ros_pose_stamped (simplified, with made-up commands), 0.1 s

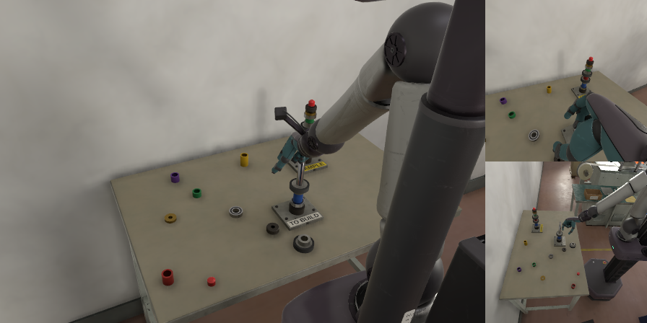R 516 4 1006, 32 40 -86, 78 -62 1, 28, tips 15 17 124, 15 77 125, 6 44 74, -10 40 66, -22 39 60. Camera -259 401 1605, 77 -29 -57, -35 -94 1
pose: {position: {x: 0.5157, y: 0.0040, z: 1.0056}, orientation: {x: -0.867, y: -0.420, z: -0.242, w: 0.113}}
gripper: {position: 0.0284}
thumb: {thumb_x: 0.0149, thumb_y: 0.0167, thumb_z: 0.1241}
index: {index_x: 0.0153, index_y: 0.0767, index_z: 0.1252}
middle: {middle_x: 0.0060, middle_y: 0.0435, middle_z: 0.0741}
ring: {ring_x: -0.0101, ring_y: 0.0402, ring_z: 0.0662}
little: {little_x: -0.0215, little_y: 0.0392, little_z: 0.0599}

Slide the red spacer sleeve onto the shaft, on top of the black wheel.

pose: {position: {x: 0.5213, y: 0.0692, z: 0.9656}, orientation: {x: -0.843, y: -0.468, z: -0.234, w: 0.127}}
gripper: {position: 0.0282}
thumb: {thumb_x: 0.0147, thumb_y: 0.0167, thumb_z: 0.1241}
index: {index_x: 0.0153, index_y: 0.0769, index_z: 0.1252}
middle: {middle_x: 0.0060, middle_y: 0.0435, middle_z: 0.0743}
little: {little_x: -0.0213, little_y: 0.0392, little_z: 0.0601}
